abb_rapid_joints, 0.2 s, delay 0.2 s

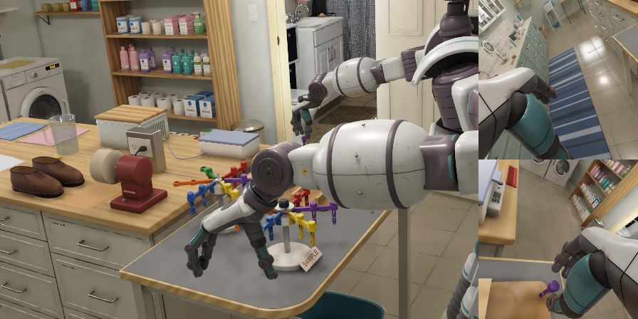R joints 58 69 -58 53 62 -42 36, 672 -876 104, 0 0 -100, 74 -68 0, 40, tips 21 27 153, 34 88 154, 9 88 155. L joints 84 113 -80 123 84 -46 15, 423 601 335, 0 0 -100, -100 0 0, 119, tips 21 14 152, 30 -130 154, 6 -130 154. Torso joints 554. Base. Camera 2 1582 952, 35 -87 -35, -94 -33 -9
T_ROB_R: MoveAbsJ [58.2,68.6,-58.3,53.4,62.3,-42.3,35.6], vmax, fine, tool0;
T_ROB_R: g_MoveTo 40.4;
T_ROB_R: Set_thumb [21.2,27.4,153.3];
T_ROB_R: Set_index [34.1,88.0,154.4];
T_ROB_R: Set_middle [8.8,88.3,154.7];
T_ROB_L: MoveAbsJ [83.9,113.0,-80.1,123.1,83.7,-46.0,14.5], vmax, fine, tool0;
T_ROB_L: g_MoveTo 119.0;
T_ROB_L: Set_thumb [21.5,13.6,151.9];
T_ROB_L: Set_index [29.9,-129.7,153.6];
T_ROB_L: Set_middle [5.8,-130.2,154.5];
Set_torso [553.7];
Set_base [0.0,0.0,0.0];

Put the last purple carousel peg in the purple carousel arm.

T_ROB_R: MoveAbsJ [57.9,67.5,-58.2,51.6,62.3,-41.5,35.0], vmax, fine, tool0;
T_ROB_R: g_MoveTo 30.2;
T_ROB_R: Set_thumb [21.2,34.4,153.3];
T_ROB_R: Set_index [34.1,84.0,154.4];
T_ROB_R: Set_middle [8.8,83.3,154.7];
Set_base [0.1,0.0,0.0];
